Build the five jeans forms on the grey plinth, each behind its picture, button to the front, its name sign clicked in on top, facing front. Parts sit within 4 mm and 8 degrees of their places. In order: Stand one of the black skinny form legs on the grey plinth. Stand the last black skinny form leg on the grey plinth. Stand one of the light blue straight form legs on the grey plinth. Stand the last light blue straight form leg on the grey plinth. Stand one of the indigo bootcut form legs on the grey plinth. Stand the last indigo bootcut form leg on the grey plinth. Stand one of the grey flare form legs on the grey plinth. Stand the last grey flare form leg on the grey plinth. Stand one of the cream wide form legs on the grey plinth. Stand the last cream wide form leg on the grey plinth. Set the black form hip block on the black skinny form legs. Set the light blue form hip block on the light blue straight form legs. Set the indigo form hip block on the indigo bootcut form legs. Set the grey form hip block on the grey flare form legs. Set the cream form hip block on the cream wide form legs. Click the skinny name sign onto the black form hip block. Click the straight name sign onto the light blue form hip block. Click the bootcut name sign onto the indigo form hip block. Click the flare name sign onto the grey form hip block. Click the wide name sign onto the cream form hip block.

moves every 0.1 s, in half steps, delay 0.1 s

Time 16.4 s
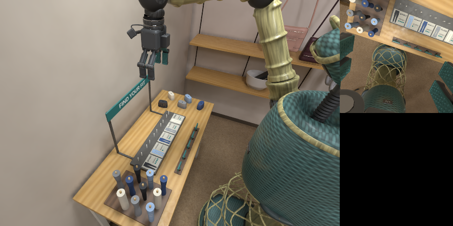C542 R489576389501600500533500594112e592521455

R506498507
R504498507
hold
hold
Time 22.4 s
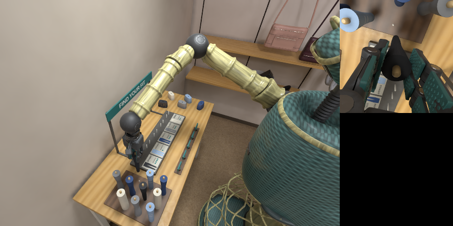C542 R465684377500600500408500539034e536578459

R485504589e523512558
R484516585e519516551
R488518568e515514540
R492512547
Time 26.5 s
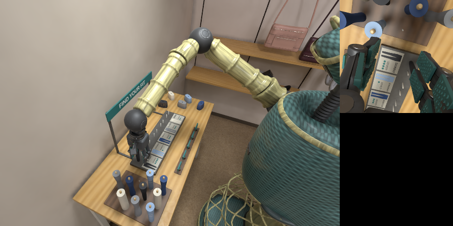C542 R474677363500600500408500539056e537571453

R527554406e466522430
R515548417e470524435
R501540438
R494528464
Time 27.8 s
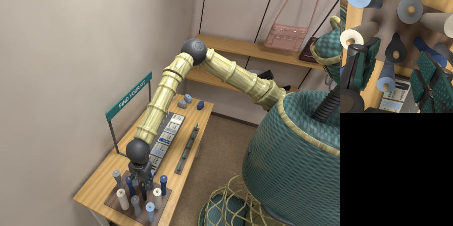C542 R477689344500600500408500539056e530577437

R500546500e487528497
R500548500
R500542500
R500530500
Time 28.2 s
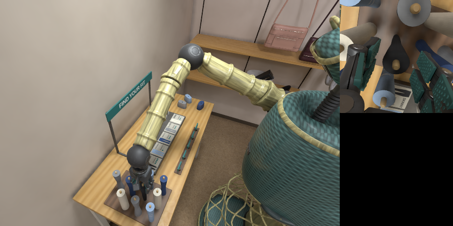C542 R477700344500600500408500539056e527583436

R502516500
R500506500
R500500500
R500500500500500500460
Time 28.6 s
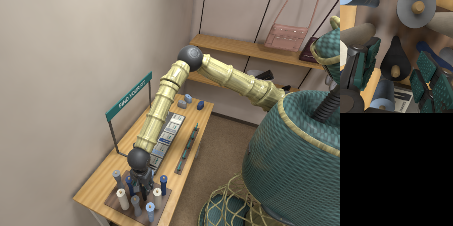C542 R477702344500600500408500539056e527584435

R502500500500500500460
R500500500500500500460
hold
R500500500
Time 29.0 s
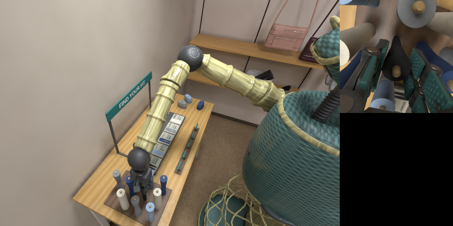C542 R477702344500600500408500539031e526584435

hold
hold
R500474500
R500446500e513474512
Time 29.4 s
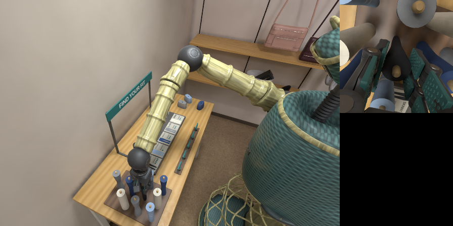C542 R477702344500600500408500539033e527584435

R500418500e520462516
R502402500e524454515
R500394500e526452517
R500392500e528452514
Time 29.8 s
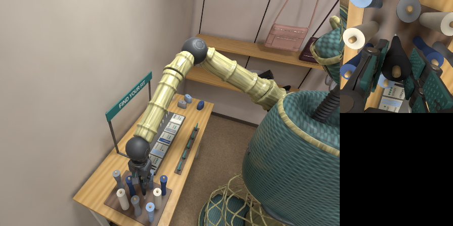C542 R477683344500600500408500539034e531576438

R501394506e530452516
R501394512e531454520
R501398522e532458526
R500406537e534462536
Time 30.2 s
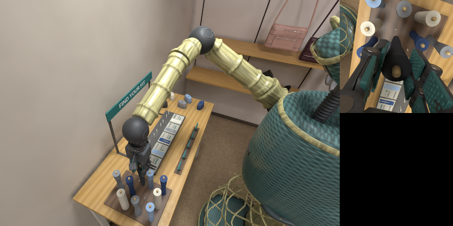C542 R477660346500600500408500539034e537565442

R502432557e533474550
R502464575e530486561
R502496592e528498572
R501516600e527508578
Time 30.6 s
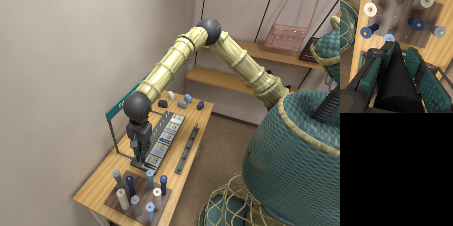C542 R477648360500600500408500539022e544559452

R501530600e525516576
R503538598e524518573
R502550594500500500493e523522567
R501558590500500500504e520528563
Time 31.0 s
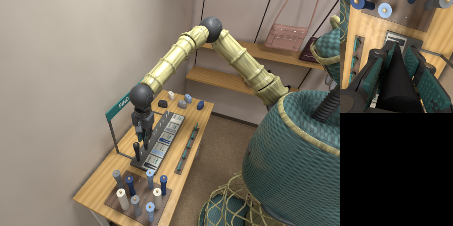C542 R478657384500600499408500539020e552563472

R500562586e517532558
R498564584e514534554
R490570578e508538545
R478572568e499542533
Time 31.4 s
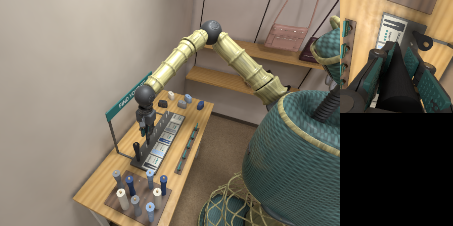C542 R478671402500600499408501539020e555571484

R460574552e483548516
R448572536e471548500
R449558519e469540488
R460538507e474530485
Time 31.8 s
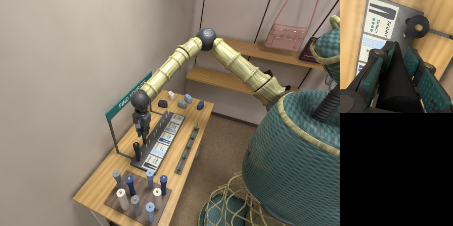C542 R469685411501600499408501539020e552579486

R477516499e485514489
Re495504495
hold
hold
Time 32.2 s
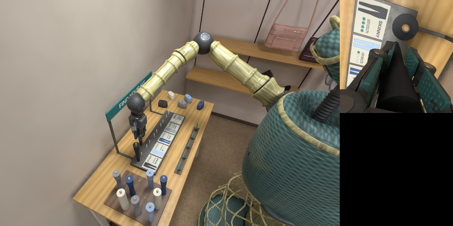C542 R465688411500600499408500539020e548583484

hold
hold
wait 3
R500512500500500502500
R500526500499500504500
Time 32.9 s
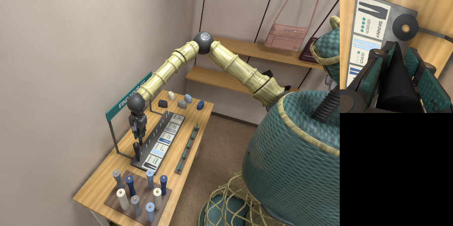C542 R465689411500600500408500539020e548583484

R500540500
R500546498e488526501
R499548496e485530497
R497542497e487524495
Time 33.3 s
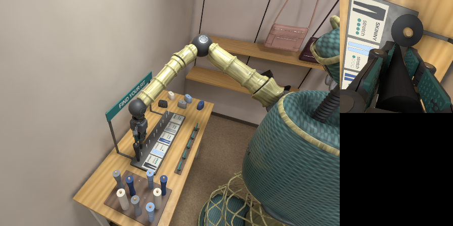C542 R465699411498600499408499539020e546588484

R499530496
R502518498
hold
R500500500
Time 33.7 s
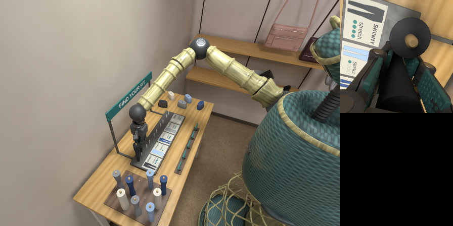C542 R465704410498600499408499539020e544590483

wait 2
R500502498
R500506500
R498510500
R498512500
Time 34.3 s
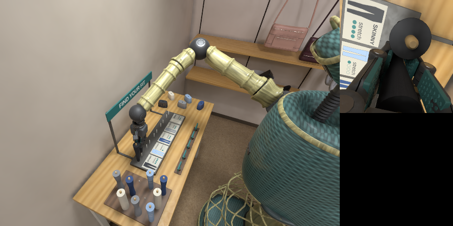C542 R465704410498600499408499539020e544591483

R500512500
R502510500
R502510500
R500512500
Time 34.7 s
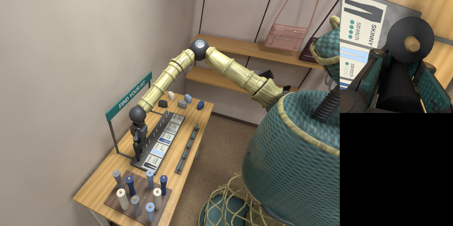C542 R465707410498600499408499539020e543592483

R500500500
hold
R500494500500500500490
hold
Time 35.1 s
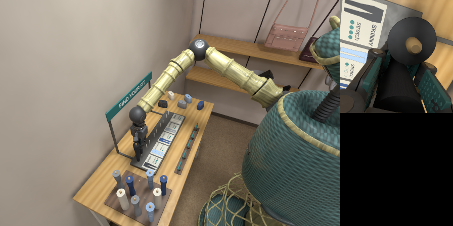C542 R465707410499600499408499539022e543592483

hold
R500500498
hold
R500504500
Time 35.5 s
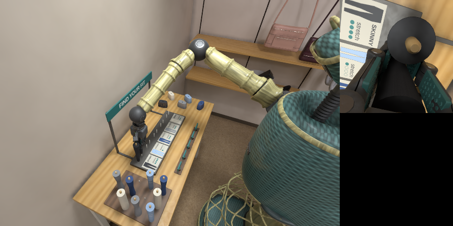C542 R465707410499600499408499539023e543592483

R500508500
R500512500
R500512498
R500510498
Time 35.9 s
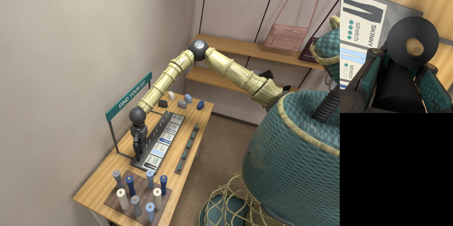C542 R465709410499600499408499539023e543592483

R500510498
R500510498
R500510500500500500510
hold
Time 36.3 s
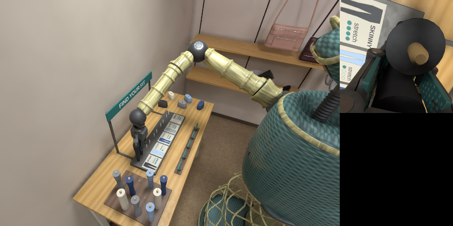C542 R465711410499600499408499539028e542594482

R500500498500500500504
hold
hold
hold
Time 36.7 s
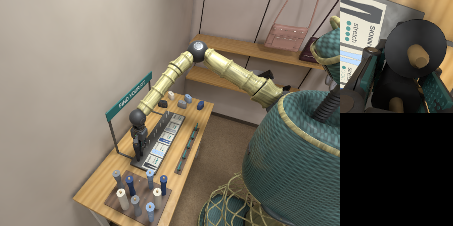C542 R465712410499600499408499539032e542594482

hold
hold
hold
R500500500500500500524
hold
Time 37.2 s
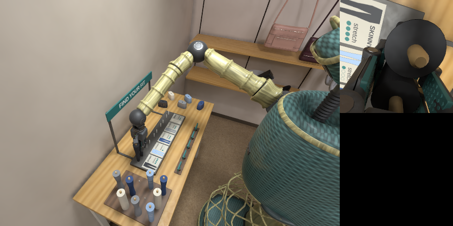C542 R465712410499600499408499539033e542594482

hold
hold
R502490500
R502466500e510484506
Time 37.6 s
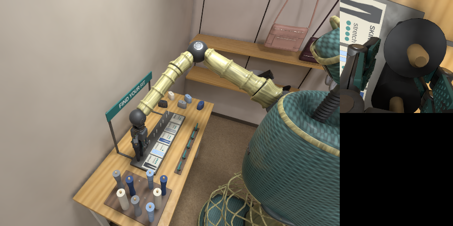C542 R465711410499600499408499539056e542593482

R500438498e516472509
R500412498e522458507
R502398500e526448507
R503392495e528446504
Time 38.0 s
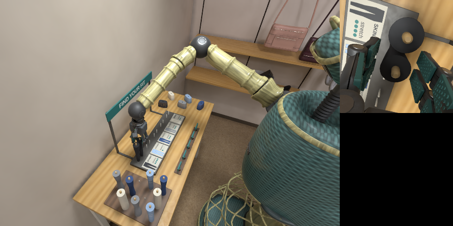C542 R465697410499600499408499539056e545588483

R505396487e524450497
R512406469502500498500e515454486
R519426447e505458474
R528454422e493464460
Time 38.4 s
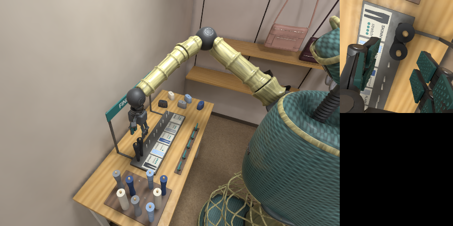C542 R467674404499600499408500539056e550575481

R535480408e483474450
R540506401502500498500e476486446
R538524404e469496443
R537540406e467504442
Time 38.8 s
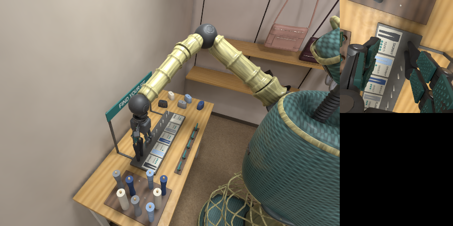C542 R475674383500600500408500539056e545571469

R534548411e465508442
R535556415e465514442
R531554426e468516446
R522546442e474516456
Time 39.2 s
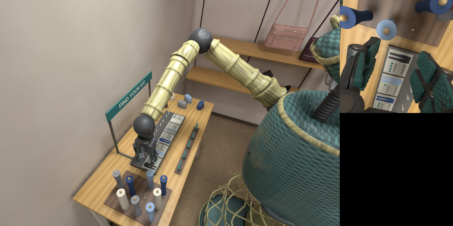C542 R481683367500600501408500539056e539572460

R514530462
R507514484
hold
hold
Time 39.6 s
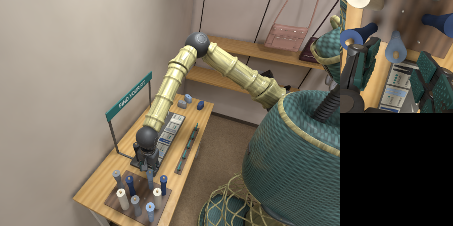C542 R484689360500600500408500539056e535574452

hold
hold
R500516498
R502534498
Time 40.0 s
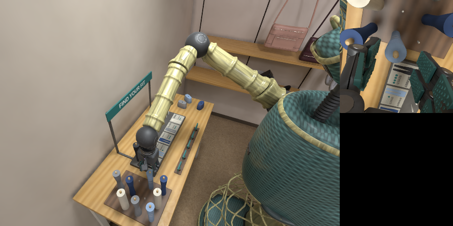C542 R483690360500600500408500539056e535575452

R502548500e487526495
R500550500e487528497
R500544500e489522494
R500532500e490516494
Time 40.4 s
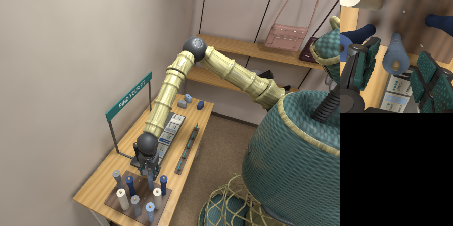C542 R484700360500600500408500539056e532580451

R500516500
R500504500
hold
R502500500500500500460
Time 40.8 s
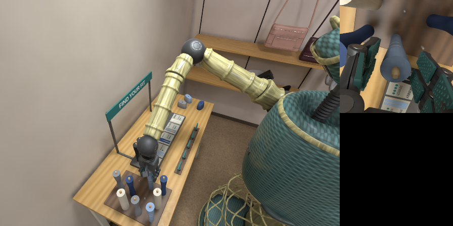C542 R484702360500600500408500539056e531581450

R500500500500500500460
R500500500500500500460
hold
hold
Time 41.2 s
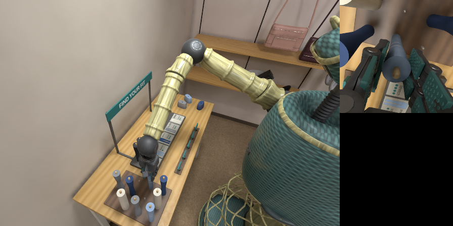C542 R484702360500600500408500539031e531581450

hold
hold
hold
hold
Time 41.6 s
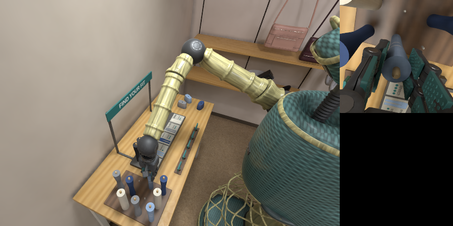C542 R484702360500600500408500539032e531581451

R500476498
R500448500
R501424506e523464520
R501416516e529462531
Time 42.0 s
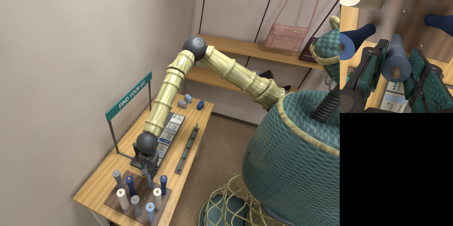C542 R484693360500600500408500539033e534576452

R497428544e534466546
R496450568e538478561
R495470591e538488574
R495484601e539496577
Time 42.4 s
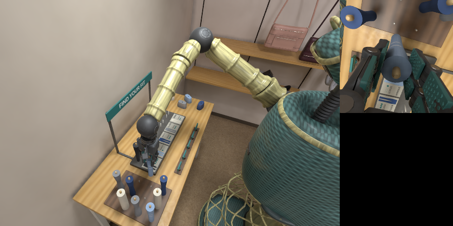C542 R483681374500600500408500539033e543571465

R496488603e541500577
R496490603e545502574
R496490603e546502572
R493492602e545506568
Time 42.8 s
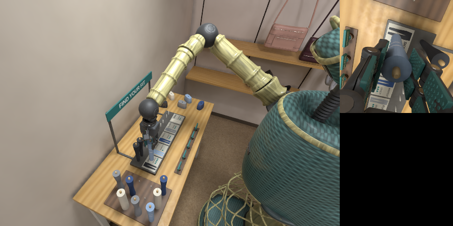C542 R483679397500600500408500539034e552571481

R487498601e540512561
R478512597e530520553
R465530585e514528538
R456542571e499534523
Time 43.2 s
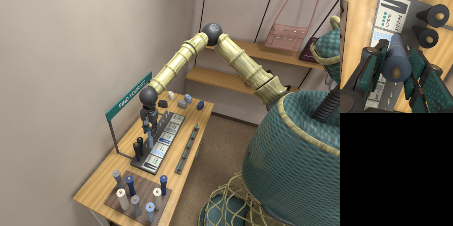C542 R478681418500600499408501539034e559576493

R460540550e490532510
R468532530e488524503
R482516512
hold
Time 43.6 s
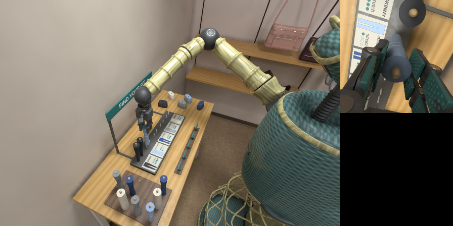C542 R472689426501600500408501539034e557582494

hold
hold
R500504498
R500508498
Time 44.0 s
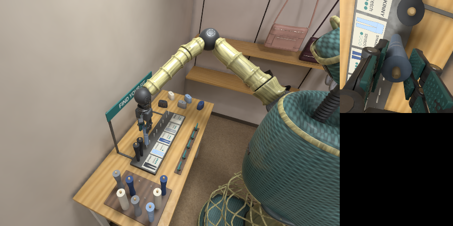C542 R472688425500600500408500539034e557581494

R500516498
R500522498
R500530500
R500532500e492518502
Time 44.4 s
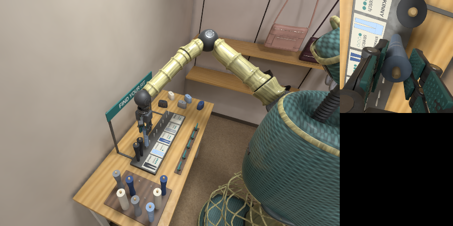C542 R471693425500600500408500539034e556583493

R500530498e492518502
R500524498e494514501
R500516498
R502510498
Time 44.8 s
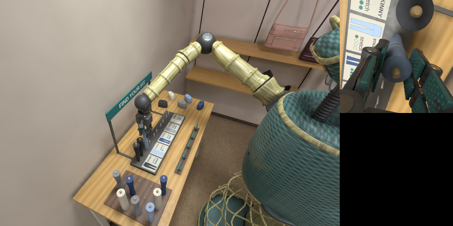C542 R471699425500600500408500539034e554586493

R502506498
R500502500
hold
hold
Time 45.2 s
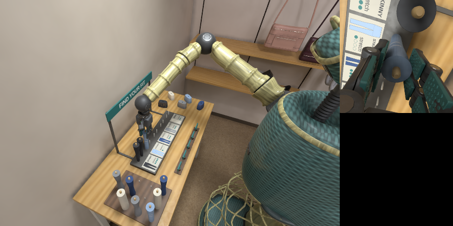C542 R471700425500600500408500539034e554587493

R500502500500500502522
hold
R500502498500500500500
hold
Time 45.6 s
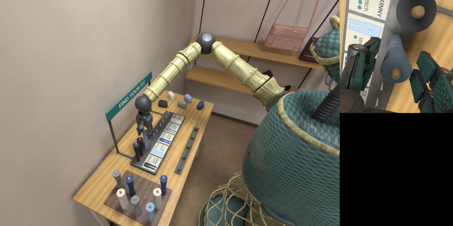C542 R471700425500600500408500539056e554587493

R500486500
R502462500
R503432495e519470504
R503410487e523462503
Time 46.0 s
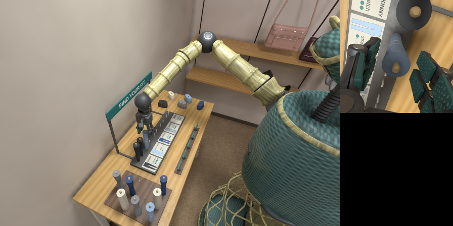C542 R471692425500600500408500539056e556583494

R505410468e514456489
R508424441e500456471
R512448415e487464458
R516474402e474474448
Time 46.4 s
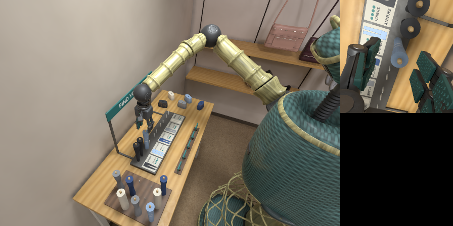C542 R473676414500600500408500539056e556574488

R518490396e467482442
R518498394e464486438
R518502394e464490436
R518502394e465490434
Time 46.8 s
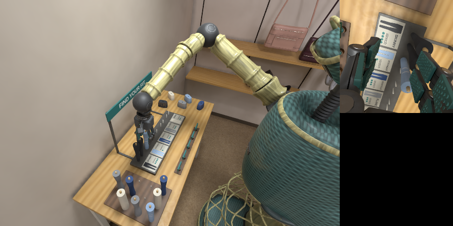C542 R477675391500600500408500539056e549570475

R518502394e467492432
R518502394e468494429
R518502394e470494429
R518502394e471494424
